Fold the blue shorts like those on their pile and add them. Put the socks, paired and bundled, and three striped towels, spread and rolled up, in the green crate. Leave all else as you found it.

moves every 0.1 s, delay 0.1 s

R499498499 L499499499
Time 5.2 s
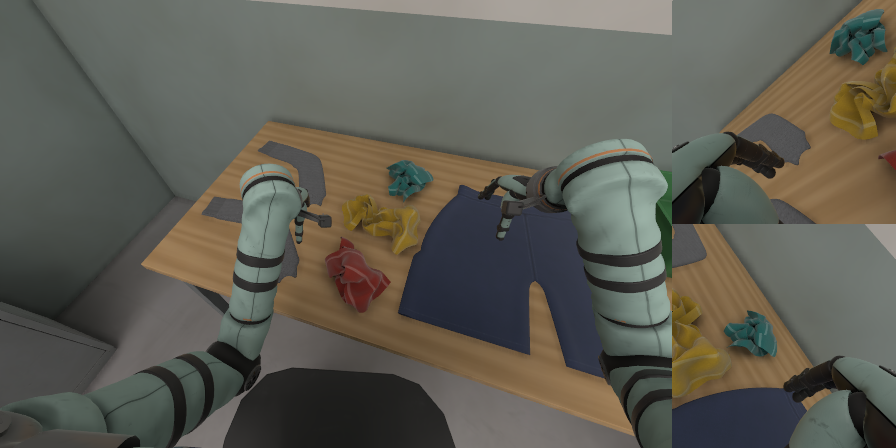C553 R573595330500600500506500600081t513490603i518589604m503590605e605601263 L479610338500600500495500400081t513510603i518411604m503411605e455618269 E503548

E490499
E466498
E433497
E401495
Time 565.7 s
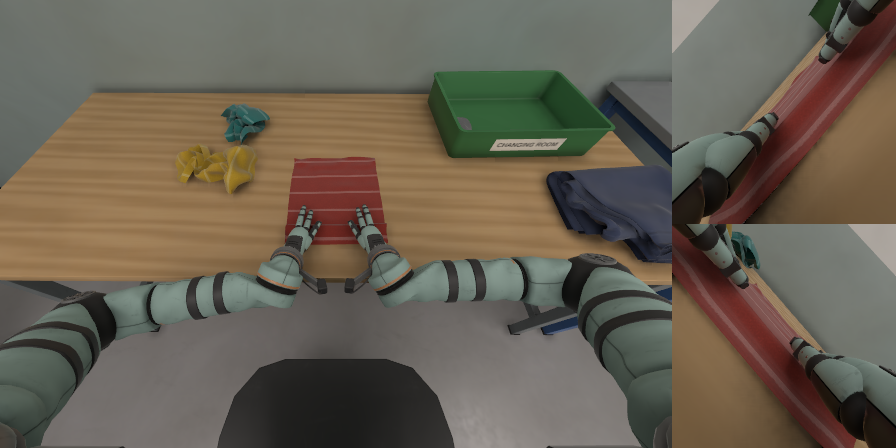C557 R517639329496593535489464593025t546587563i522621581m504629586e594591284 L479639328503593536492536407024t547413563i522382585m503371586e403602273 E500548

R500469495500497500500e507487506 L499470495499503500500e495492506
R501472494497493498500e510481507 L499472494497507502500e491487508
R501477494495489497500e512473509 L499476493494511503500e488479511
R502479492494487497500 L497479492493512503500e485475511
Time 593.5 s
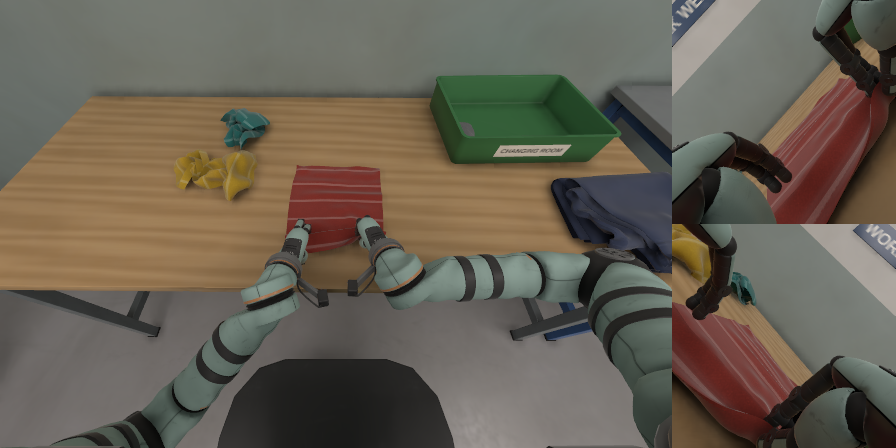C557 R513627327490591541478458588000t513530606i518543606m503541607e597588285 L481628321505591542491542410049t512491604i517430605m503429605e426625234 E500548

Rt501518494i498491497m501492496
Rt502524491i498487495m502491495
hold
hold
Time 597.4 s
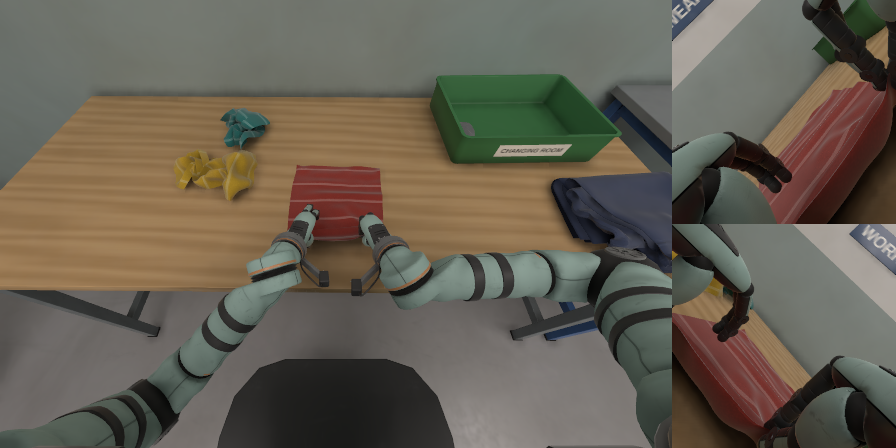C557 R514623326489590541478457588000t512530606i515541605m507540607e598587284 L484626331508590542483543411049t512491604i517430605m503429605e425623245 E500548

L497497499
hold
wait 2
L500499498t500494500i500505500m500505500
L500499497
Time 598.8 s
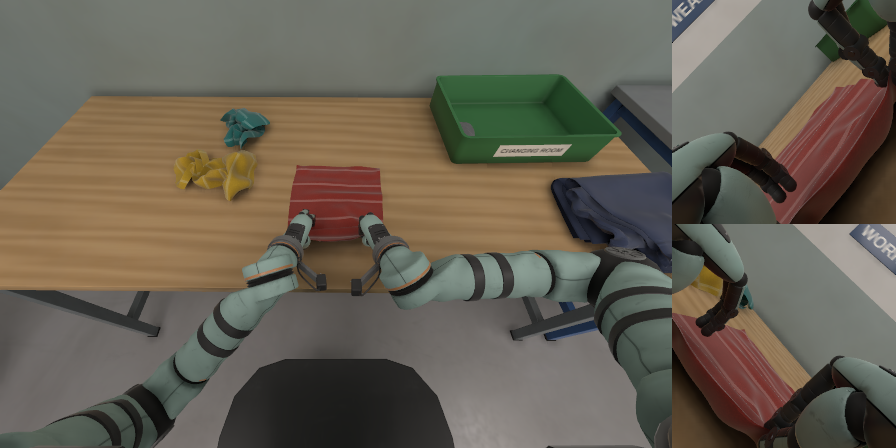C557 R514623326489590541478457588000t512530606i515541605m507540607e598587284 L483626329507591542484542411028t513482604i517441605m503441605e424623243 E500548

L500499497i500504500m500505500
L500499497t500496500i500504500m500505500
L499499497500499500500t500496500i500504500m500505500
L499500497t500496500i500504500m500505500
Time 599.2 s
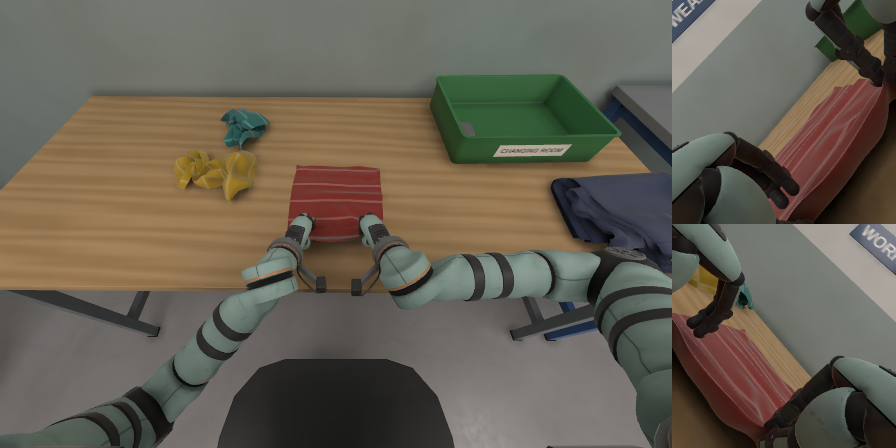C557 R514623326489590541478457588000t512530606i515541605m507540607e598587284 L483627328507591542484542411019t513478604i518446605m503447605e424623242 E500548

L499500496t500496500i500505500m500506500
L499499496t500496500i500505500m500506500
L499499497t500496500i500505500m500506500
L500499497t500496500i500505500m500506500
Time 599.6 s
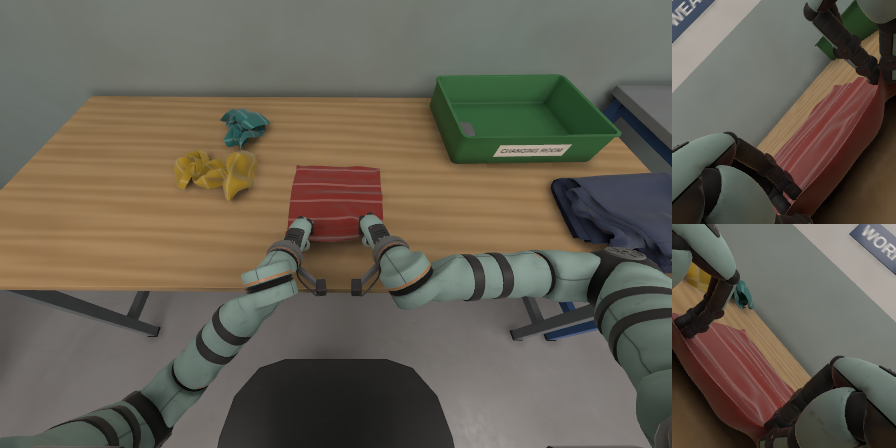C557 R514623326489590541478457588000t512530606i515541605m507540607e598587284 L482627327507591542485542411009t513474604i518451605m503453606e424623241 E500548

Lt500496500i500505500m500506499
Lt500496500i500505499m500506499
Lt500495500i500506499
Lt500494500
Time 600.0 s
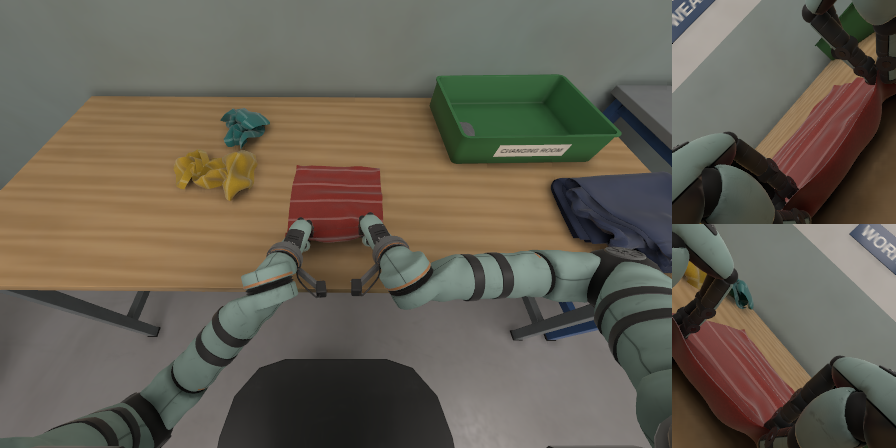C557 R514623326489590541478457588000t512530606i515541605m507540607e598587284 L482627326507591542485542411001t513471605i518456606m503459606e424624240 E500548

Lt500498499i500506498
Lt500492497i499505498m501504498
Lt501485495i498508497m501506497
Lt502478493i498511496m501508496
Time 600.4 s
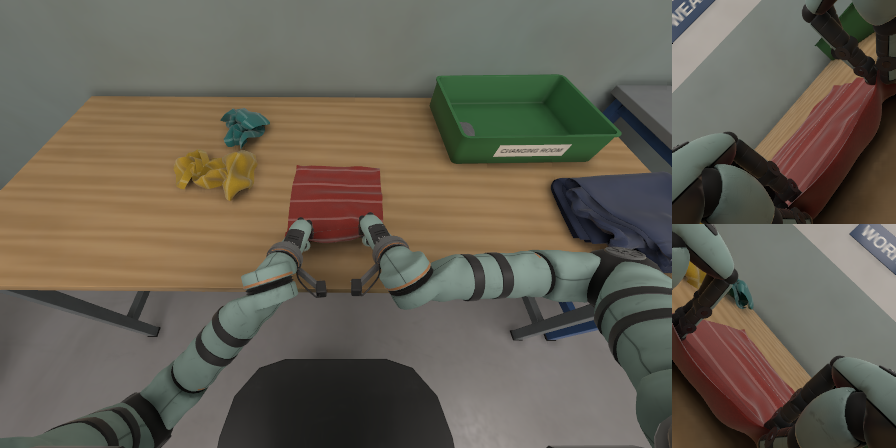C557 R514623326489590541478457588000t512530606i515541605m507540607e598587284 L482627326507591542485542411001t513472605i519458605m503460606e424624240 E500548

Lt502478493i498512495
Lt502478492
hold
hold
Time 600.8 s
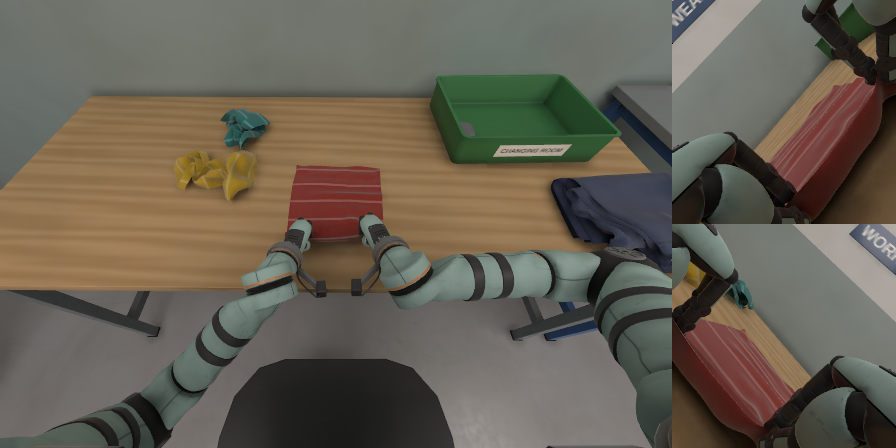C557 R514623326489590541478457588000t512530606i515541605m507540607e598587284 L482627326507591542485542411000t511471605i515458605m502460606e424624240 E500548

R500498500496500500500 L499497501496500500500
R500498502492501500500 L499496502492501499500
R500498503488502499500e497490509 L499495503489502499500
R500498504485502499500 L499494504486502499500e508497522
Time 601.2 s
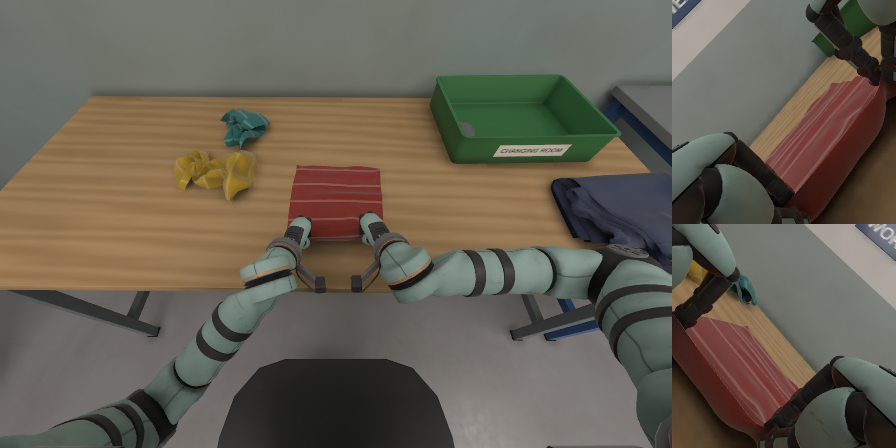C557 R514623326489592537478461590000t512530606i515541605m507540607e598586285 L482627327507592538485539409000t512471605i514458605m502460606e426624242 E500548

R500498505485502500500 L499494505484501499500e506495529
R500498505485502500500 L499495506484501500500e505493530
R500497506484501500500 L500495506485502500500e505492530
R500497506484500500500 L500495506484501500500e505490530
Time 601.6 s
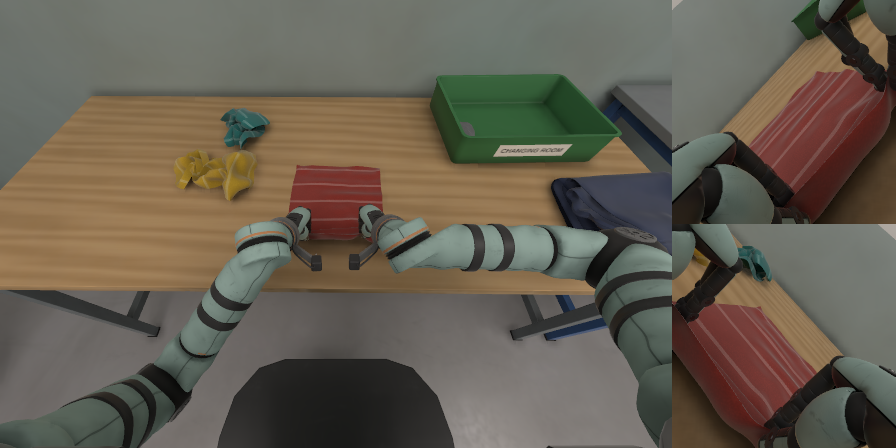C557 R514623328490599514481484597000t512530606i515541605m507540607e597581289 L482625328509599514482516403000t512471605i514458605m502460606e428622252 E500548

R500497507484499500500 L500496507484501500500e505488530
R500497508484499499500 L500496508484501500500e503487529
R500497508484499499500 L499498507484501500500e500486529
R499497509485499500500 L499498507485501500500e498484529
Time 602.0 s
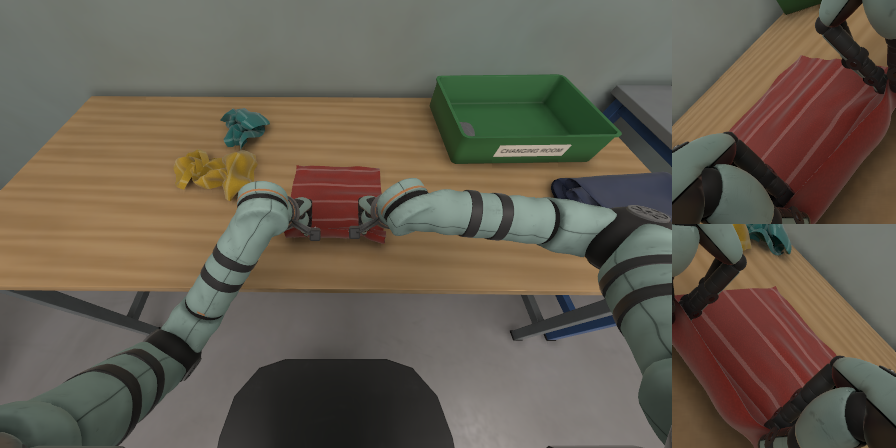C557 R514623330491599489481509598000t512530606i515541605m507540607e595574294 L482624331510599490481492402000t512471605i514458605m502460606e430617265 E500548

R499498509485499500500 L500498507485501500500e498482528
R500499508484499500500 L500499507484501500500e502483525
R500500507484499500500 L499500507484501500500
R500501507485499500500 L500500507485501500500
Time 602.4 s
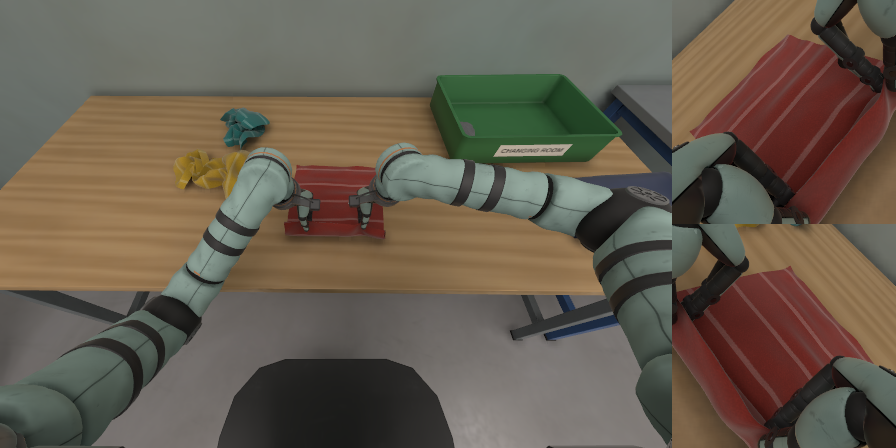C557 R514623334492594466479532592000t512530606i515541605m507540607e591569297 L482624333509594466479469407000t512471605i514458605m502460606e430610276 E500548

R500502508485499499500 L500501507485501500500
R499502508485499499500 L500502506485501501500
R499503507485499499500 L500502505485501501500
R500504507485499499500 L500503505485501501500e502478521
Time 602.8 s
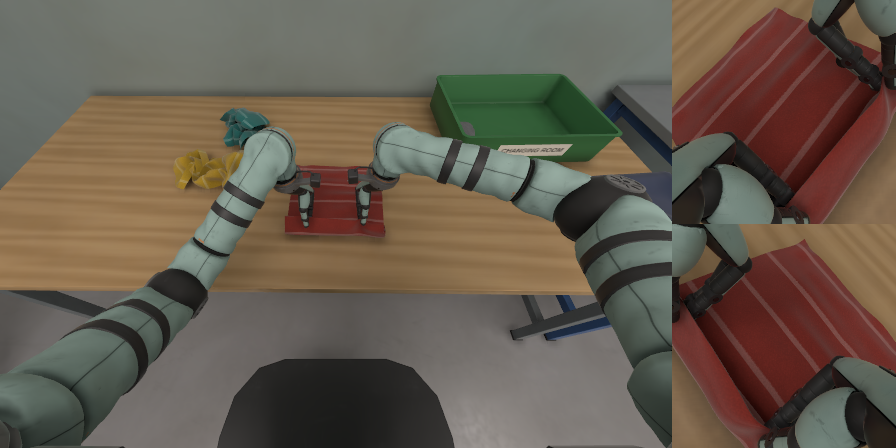C557 R514624337493583444478553582000t512530606i515541605m507540607e585568301 L482625336508583445478447418000t512471605i514458605m502460606e433603285 E500548

R500506507485499499500 L500504506485501501500
R500507507485499499500 L499504506485501500500
R500506505489499499500 L500504503488501500500
R500504502493499500500 L499502501493501501500
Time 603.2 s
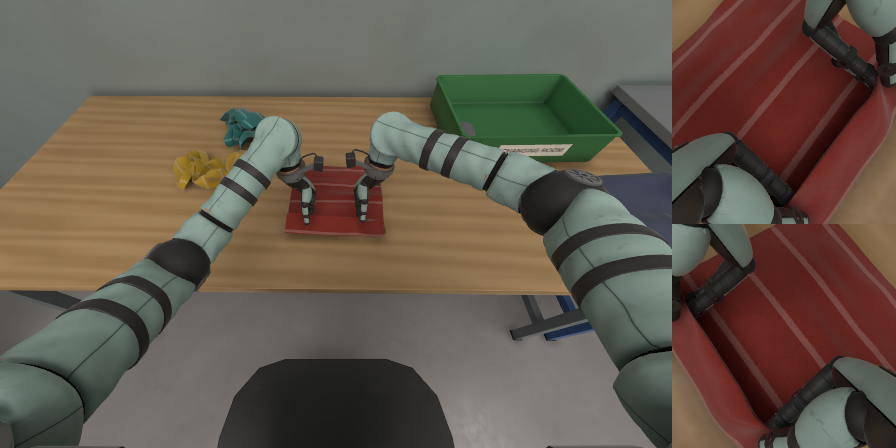C557 R514627340495567426477572566000t512530606i515541605m507540607e574569304 L482627338506567426477429434000t512470605i514458605m502460606e436594293 E500548

R500501500497500500500 L500500499497500501500
hold
hold
R500498499500500500500 L499498499
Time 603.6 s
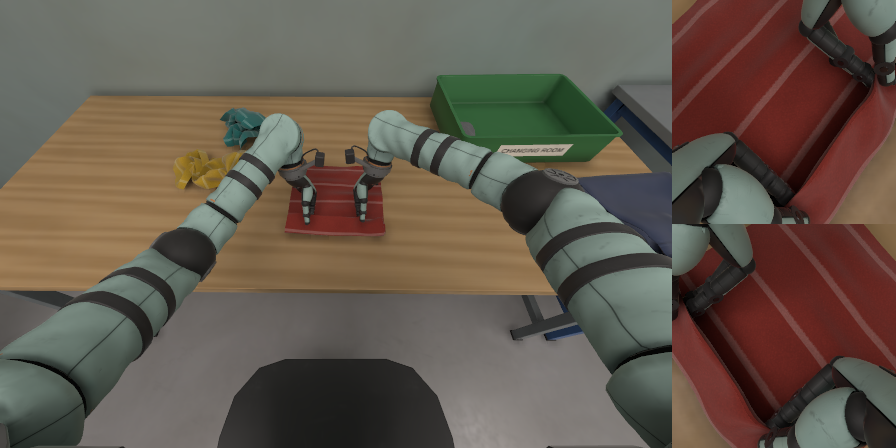C557 R514628340495562421477576561000t512530606i515541605m507540607e569570305 L482628339505562421477424439000t512470605i514458605m502460606e438591295 E500548

hold
hold
hold
hold
L500498497
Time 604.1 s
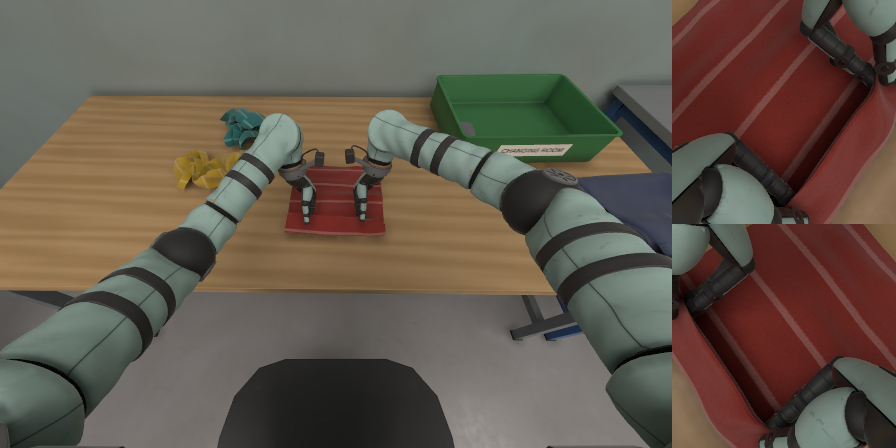C557 R514628340495562421477576561000t512530606i515541605m507540607e569570305 L482628339505562422478424439000t512470605i514458605m502460606e438591295 E500548

R501498498
hold
R500499498
hold
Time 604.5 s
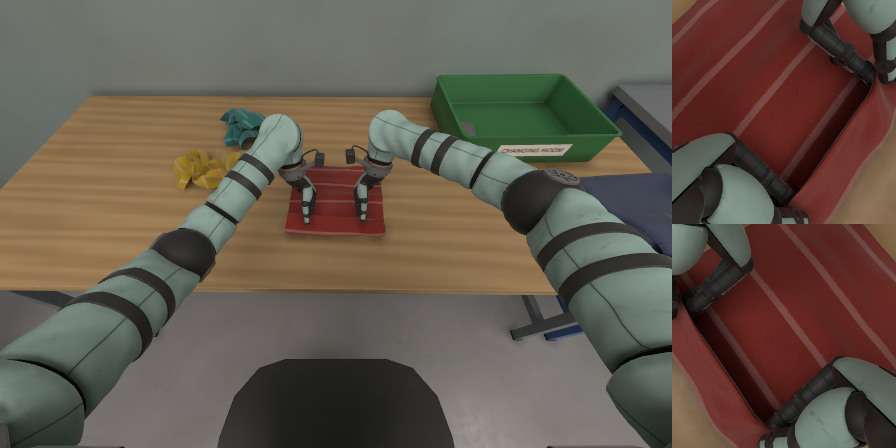C557 R514628340495562421477576561000t512530606i515541605m507540607e569570305 L482628338505562422478424439000t512470605i514458605m502460606e438592295 E500548

hold
hold
R500497498t502521492i501489495m497493495 L499496497t502482494i502511496m502505497
R501495496t501509496i502499499m497503498 L499495496t502493497i503501499m501497498
R501495496t501495498i502514501m499514499 L498495496t501505499i503488500m501485499
